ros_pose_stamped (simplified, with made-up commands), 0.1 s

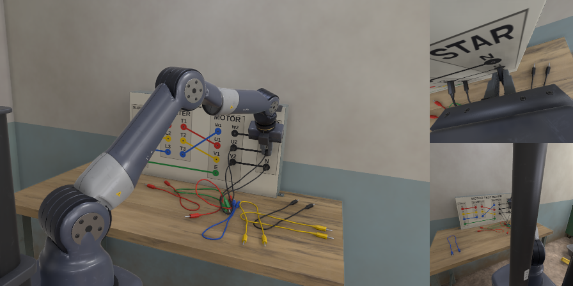R 716 -267 182, 55 0 -84, 0 -100 0, 12. Base. Camera -460 -458 503, 92 30 -25, 32 -94 5
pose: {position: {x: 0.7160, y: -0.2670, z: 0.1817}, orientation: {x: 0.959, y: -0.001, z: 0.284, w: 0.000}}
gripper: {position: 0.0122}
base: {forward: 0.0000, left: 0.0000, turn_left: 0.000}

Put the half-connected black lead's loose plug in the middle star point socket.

pose: {position: {x: 0.7174, y: -0.2658, z: 0.1816}, orientation: {x: 0.956, y: -0.001, z: 0.293, w: 0.000}}
gripper: {position: 0.0282}
base: {forward: -0.0002, left: 0.0000, turn_left: 0.000}
